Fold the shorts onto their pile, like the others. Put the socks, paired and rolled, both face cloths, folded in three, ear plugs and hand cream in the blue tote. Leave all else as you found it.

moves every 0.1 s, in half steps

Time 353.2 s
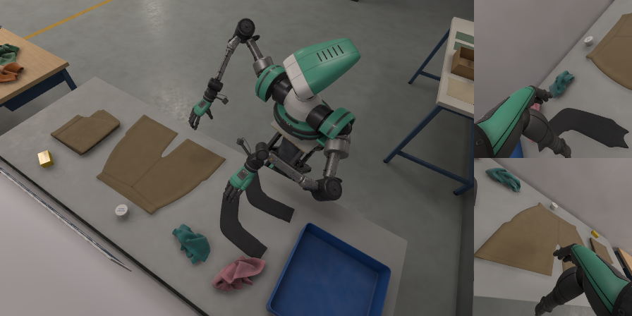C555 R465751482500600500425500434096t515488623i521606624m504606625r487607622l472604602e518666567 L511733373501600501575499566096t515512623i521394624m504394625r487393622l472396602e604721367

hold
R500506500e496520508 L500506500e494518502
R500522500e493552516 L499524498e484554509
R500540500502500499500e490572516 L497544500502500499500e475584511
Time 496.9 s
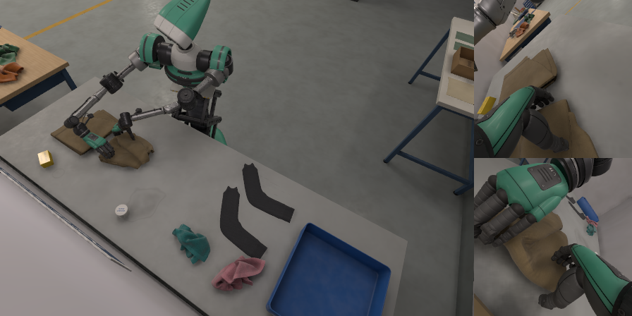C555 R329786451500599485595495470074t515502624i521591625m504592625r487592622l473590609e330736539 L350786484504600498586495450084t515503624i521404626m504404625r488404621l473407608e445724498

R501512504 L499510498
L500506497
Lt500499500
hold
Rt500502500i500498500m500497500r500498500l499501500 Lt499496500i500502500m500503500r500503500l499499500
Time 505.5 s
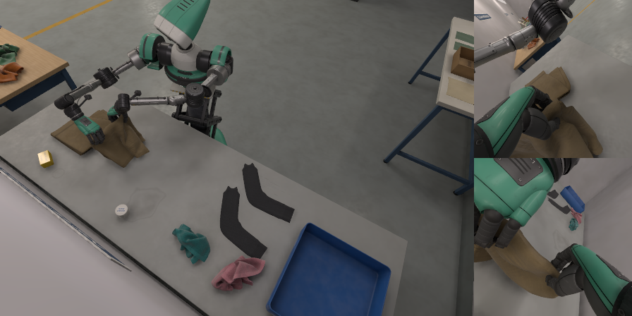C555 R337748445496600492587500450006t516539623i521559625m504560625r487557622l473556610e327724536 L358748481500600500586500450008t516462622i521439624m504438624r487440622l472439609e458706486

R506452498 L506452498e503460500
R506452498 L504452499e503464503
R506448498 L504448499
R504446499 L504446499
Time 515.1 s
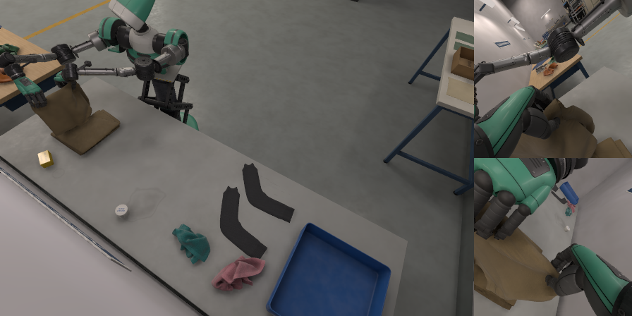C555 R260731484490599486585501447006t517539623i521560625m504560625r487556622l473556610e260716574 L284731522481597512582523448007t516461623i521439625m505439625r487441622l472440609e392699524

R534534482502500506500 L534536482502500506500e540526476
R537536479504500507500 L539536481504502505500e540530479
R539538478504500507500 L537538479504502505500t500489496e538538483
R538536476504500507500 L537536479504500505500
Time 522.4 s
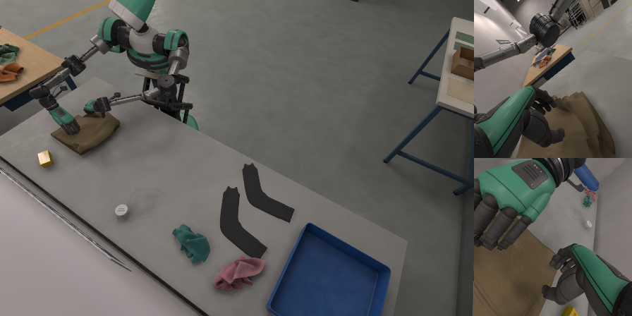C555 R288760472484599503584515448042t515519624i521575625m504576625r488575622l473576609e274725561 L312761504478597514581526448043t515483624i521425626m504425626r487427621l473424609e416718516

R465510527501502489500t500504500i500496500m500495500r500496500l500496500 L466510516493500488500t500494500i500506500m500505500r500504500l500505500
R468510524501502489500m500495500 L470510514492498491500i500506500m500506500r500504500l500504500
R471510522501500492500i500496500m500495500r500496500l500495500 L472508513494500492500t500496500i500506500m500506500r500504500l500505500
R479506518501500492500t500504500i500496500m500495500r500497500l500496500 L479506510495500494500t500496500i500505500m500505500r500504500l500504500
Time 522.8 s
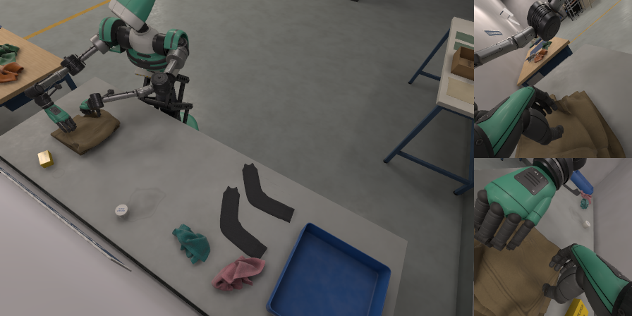C555 R282763477491600503584509447034t515522624i521571625m504571625r488570622l473572609e270728566 L306763506486599509583517447031t516477624i521432626m504432626r487432621l473430609e408716517

R485504513t500504500i500496500 L484504509496500495500t499495500
R492502506t499500500i500501500m499500500 Lt499495500m500502500
R497502503502500499500t500505499i500498500m500499500 L498500501t500497499i500502499m500502499
Rt500499500i500501500m499500500 Lt500498500i500500499m500501500
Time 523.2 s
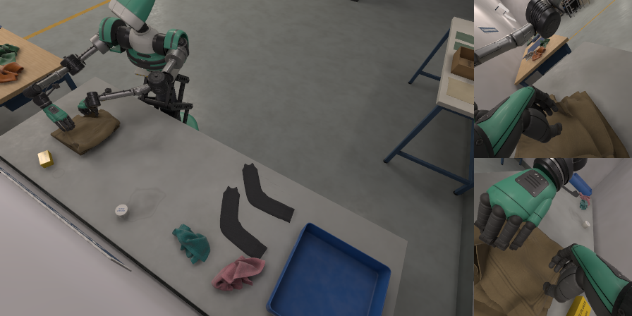C555 R280764479494600504585507447029t515525624i521569625m504568625r488568622l473570609e268728568 L303764507488599507584514447022t515472624i521436625m504435625r487435621l473433609e406715518

Rt500506499i500497499m500498499
Rt501511498i500494499m500496499 Li500499500
Rt501514497i500493499 Li500500501
Rt500496501i500501501m500501501
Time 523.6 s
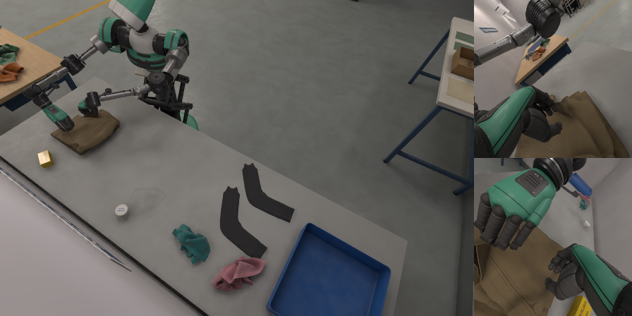C555 R280764479494600504585507447013t516536622i521563624m504564624r488568622l473570609e268728568 L303764507488599507584514447021t515471624i521435625m504436626r487435621l473433609e406715518

Rt499491502m500503501 L498500501
hold
hold
L501498502
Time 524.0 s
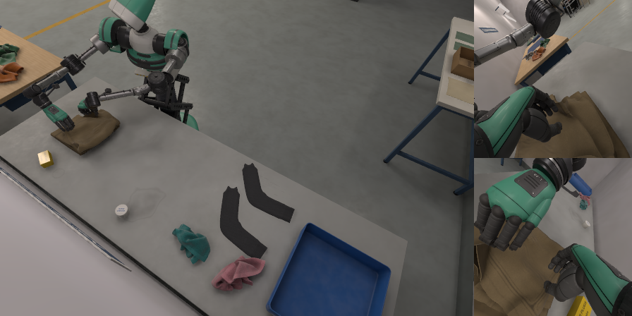C555 R280764479494600504585507447025t515527624i521567625m504567625r488568622l473570609e269728568 L303764507488599507584514447021t515471624i521436626m504436626r487435621l473433609e405715518

hold
R500502503r500499500 L500502500
R497512505m500499500 L498514501
R495524510t500501500i500499500r500498500l500499500 L497526503
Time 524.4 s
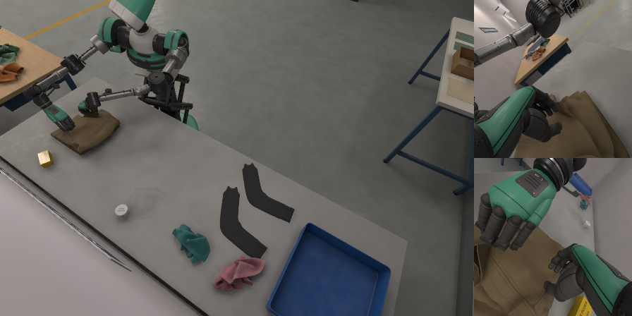C555 R279765480494600504585507447025t515527624i521567625m504567625r488568622l473570609e268729568 L303765507488599507584514447021t515471624i521436626m504436626r487435621l473433609e405716518

R492534512 L496536501e491510505
R492540515l500498500 L497540500
R493540514t500505499i500497499m500498499l500499500 L497540500
R493538514t500500501i500499500m500499500r500499500l500499500 L497538500
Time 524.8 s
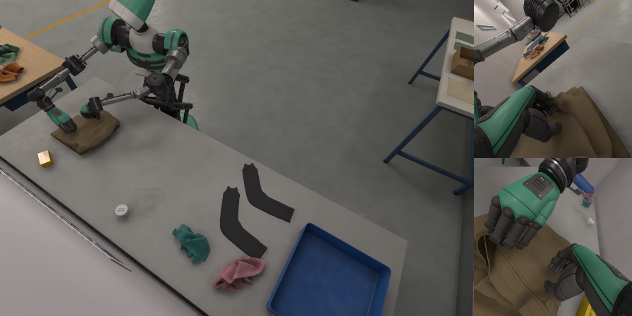C555 R278773483494600504585507447022t515529624i521565625m504566625r488566622l473568609e267733572 L302773508488599507584514447021t515471624i521436626m504436626r487435621l473433609e403719520

R493528511t500504499i500497499m500499499l500499500 L497528500
R495518507t500499500i500501500m500500501 L498520501
R498508504
Ri500502501m500501501r500499500
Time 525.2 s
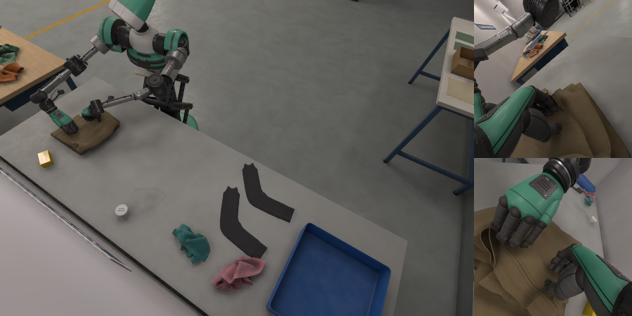C555 R277777484494600504585507447020t515530624i521565625m504565626r488565622l473567609e267735574 L302777508488599507584514447020t515471624i521436626m504436626r487435621l473433609e402721520

Rt500503499i500499500m500500499r500495500l500495500 Lm500499500
Rt501508498i500496499m500498498 L498508501502500499500
Rm500498499
Rt501506499i500497499
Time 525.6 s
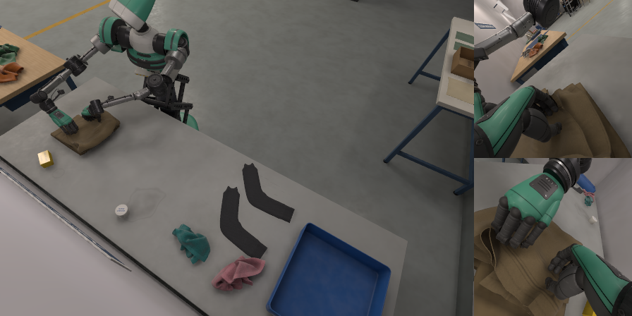C555 R277777484494600504585507447013t516535622i521562624m504564624r488561622l473563609e267735574 L302777508488599507584514447021t515471624i521436626m504435625r487435621l473433609e402721521

Ri500499500 Lt501500500
Rt500501500
R499500498t499498501r500499500l500499500
Rt499497501i500501500
Rt499497501r500499500l500499500
Rt500497501i500501501m500500501r500499500l500499500
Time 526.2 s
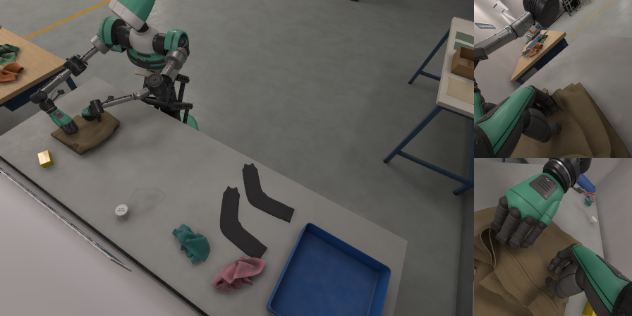C555 R277777484494600504585507447014t515534623i521562625m504564625r488559622l473561609e267734574 L302777507488599507584514447021t515471624i521436626m504435625r487435621l473433609e402721520

Rt500497501i500501501
hold
R496502498m500499500r500499500l500499500 L497506503
R492502499 L493506504
R488500502 L487506503
R486500502 L483506504
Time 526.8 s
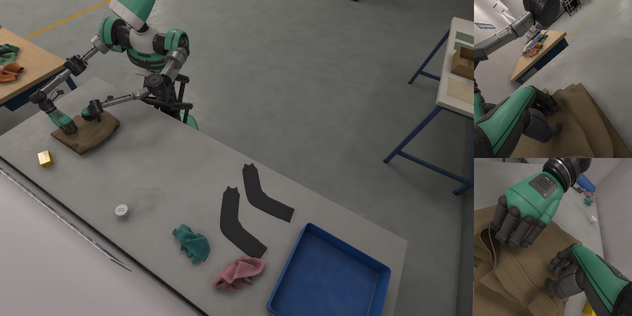C555 R276777484494600504585507447015t515533624i521563625m504563625r488558622l473560609e267734573 L301777508488599507584514447022t516472624i521436626m504435625r487435621l473433609e401721521

R484500500r500499500 L480506507
R484500500 L478506505
R483500501 L477506507t499497500
R481500503 L475504505
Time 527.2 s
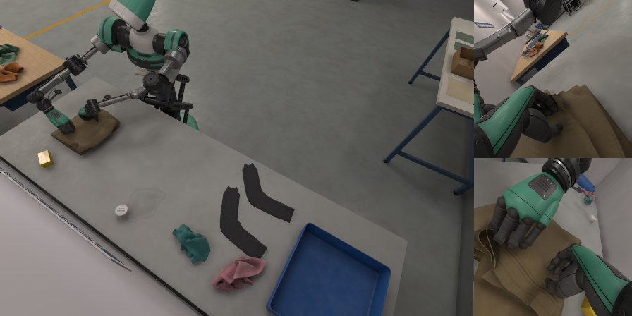C555 R272777485494600504585507447015t515533624i521563625m504563625r488558622l473560609e266734573 L297777509489599507584513447023t516474625i521436626m504435625r487435621l473433609e396721523

R481500503 L475504505t499496500
R483500501 L477504507t498495500
R484500500 L481504505t498495499
R487498500 L483504504
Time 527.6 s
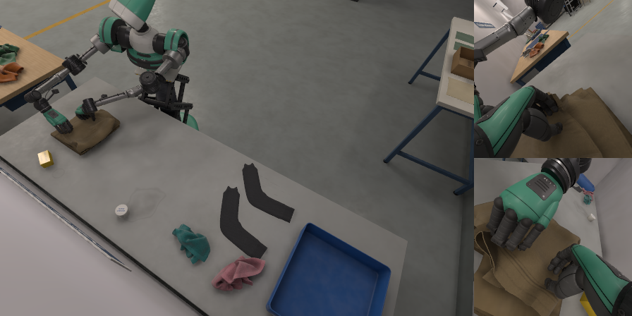C555 R269777485494600504585507447015t515533624i521563625m504563625r488558622l473560609e266733573 L293777509489599507584514447022t515472625i521436626m504435625r487435621l473433609e391721526

R490498501 L484504503
R490500501 L488502502
L493502504
hold
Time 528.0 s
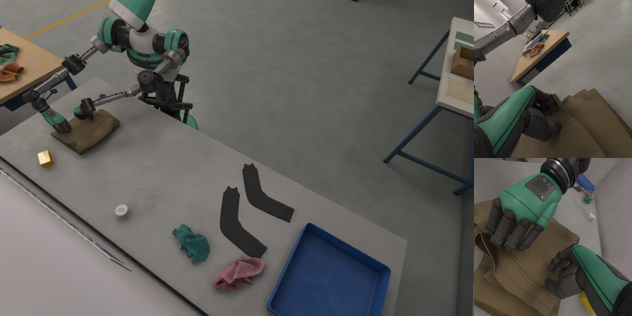C555 R267777485494600504585507447015t515533624i521563625m504563625r488558622l473560609e266732573 L290777510489599508584514447020t515470624i521436626m504435625r487435621l473433609e388721527

hold
Lt499499499
hold
L497502500
R494500500 L494502500
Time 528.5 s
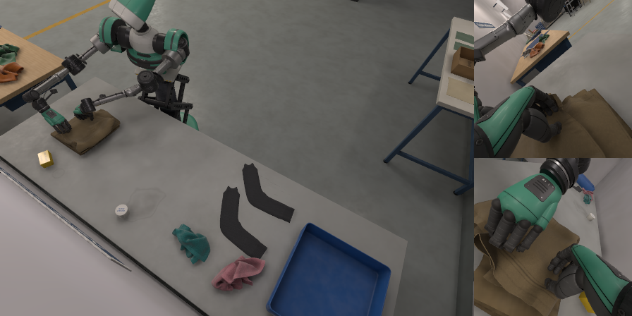C555 R267777485494600504585507447015t515533624i521563625m504563625r488558622l473560609e266732573 L290777510488599507584514447020t515471624i521436626m504435625r487435621l473433609e388721527

R490500498 L489502499t499499500
R487500498 L484502500
R487500498 L483502501
R487500498 L483502501
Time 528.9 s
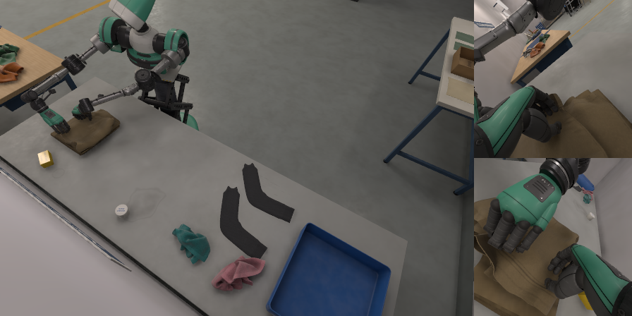C555 R265777485494600504585507447015t515533624i521563625m504563625r488558622l473560609e267731572 L288777510488599508584514447020t515470624i521436626m504435625r487435621l473433609e384721530

R487500498 L482502500
R489500499 L483502501t499500501
R489500499499502498500 L485502504
R492500499 L488502505
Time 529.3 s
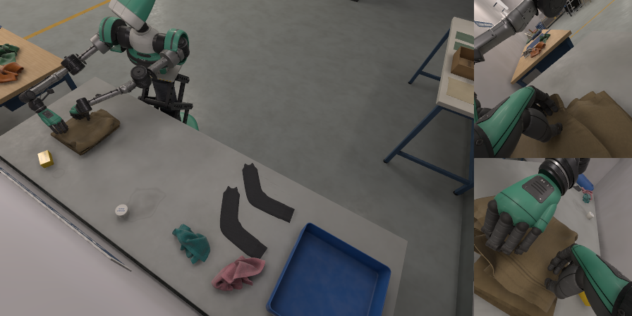C555 R263777484494600504584507447015t515533624i521563625m504563625r488558622l473560609e267730571 L285777510489599508584514447023t515473625i521436626m504435625r487435621l473433609e377720535

R494502500 L488500505496500501500t498498499i500498500m500499500r500499500l500499500
L488496507490500501500
L489492509486500499500t499498499i500497500m500498500r500497500l500498500e523486475
L494488508483498499500r500498500
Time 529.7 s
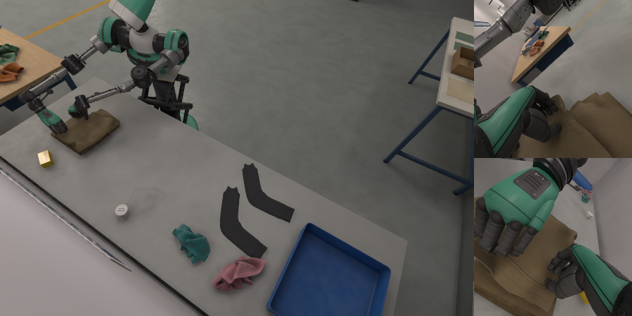C555 R262777484495600504584506447015t515533624i521563625m504563625r488558622l473560609e267730571 L282776511489599501584510446024t514472625i521434626m504434625r487434621l473432609e379718533

L496488508486498499500t500503500i500497500m500497500r500496500l500496500
L496494508492500499500t500504500i500497500m500497500
L495498507t501504500m500497500
L495498504t501505500i500496500m500496500r500496500l499496500
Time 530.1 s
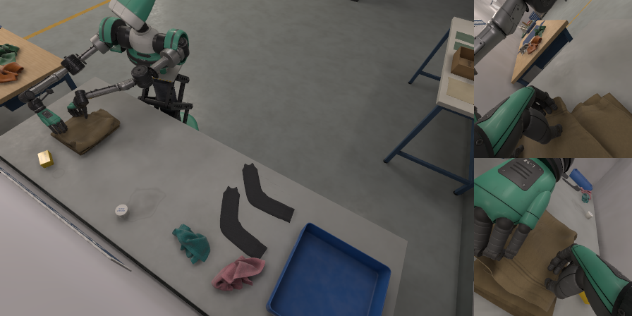C555 R262777484495600504584506447015t515533624i521563625m504563625r488558622l473560609e267730571 L282775512490599494584505446031t514476624i521430626m504430625r487430621l473428609e381716531

L495498504t501503500i500497500r500497500l499497500
L495500504t500505500i500495500m500495500r500495500l500495500
L495500504t500503500i500498500m500497500r500498500l500497500
L497500503t500506500i500495500m500494500r500494500l500494500
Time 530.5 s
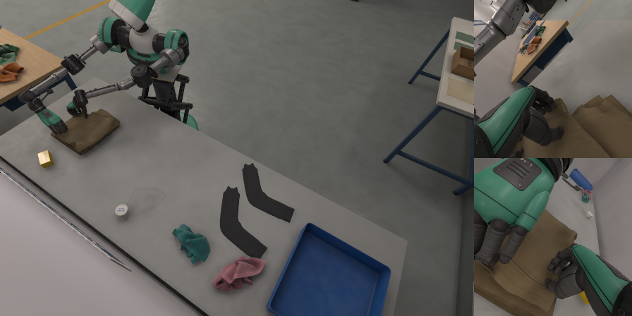C555 R262777484495600504584507447015t515533624i521563625m504563625r488558622l473560609e267730571 L281775513490599494584505446040t515481624i521426626m504425625r487425622l473423609e380716532

L497500503t500503500i500498500m500498500r500498500l500498500
L495500504t500506500i500494500m500494500r500494500l500494500
L495500504t500503500i500497500m500498500r500498500l500498500
L497500505t500507500i500493500m500494500r500493500l501496500
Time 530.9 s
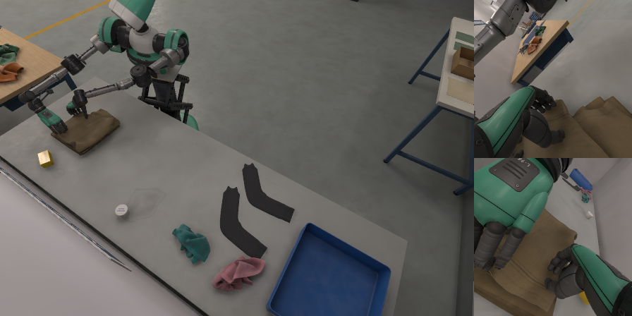C555 R262777484495600504584507447015t515533624i521563625m504563625r488558622l473560609e267730571 L280775514490599494584505446051t515486625i521420626m504420626r487420622l472417609e379716533

Lt500502500i500498500m500498500r500498500l500498500
L497500503t500506500i500494500m500493500r500493500l500496500
L497500503t500503500i500497500m500497500r500497500l500497500
L497498503t500507500i500493500m500493500r500493500l500496499
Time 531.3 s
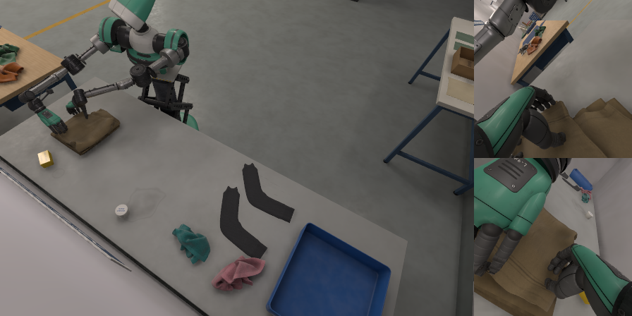C555 R262777484495600504584507447015t515533624i521563625m504563625r488558622l473560609e267730571 L279775514490599494584505446062t515491625i521415626m504414626r487414622l473413609e379716533

L498498501t500503500i500497500m500497500r500497500l501499500
L498500501t500507500i500494500m500494500r500494500l500495499
L498500501
Ll499496498
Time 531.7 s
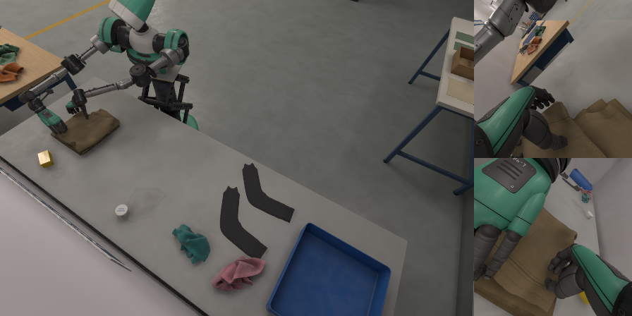C555 R262777484495600504584507447015t515533624i521563625m504563625r488558622l473560609e267730571 L279775515490599494584505446075t515498625i521408626m504408626r487407622l473408608e378716534

Lt500504500i500496500m500496500r500496500l499495498
hold
hold
hold
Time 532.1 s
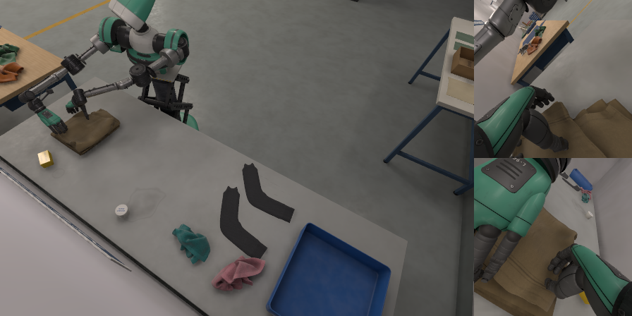C555 R262777484495600504584506447015t515533624i521563625m504563625r488558622l473560609e267730571 L279775515490599494584505446083t514502625i521404626m504404626r487404622l472404607e378716534

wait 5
R501498502
hold
hold
R502486499 L504486502r500501500
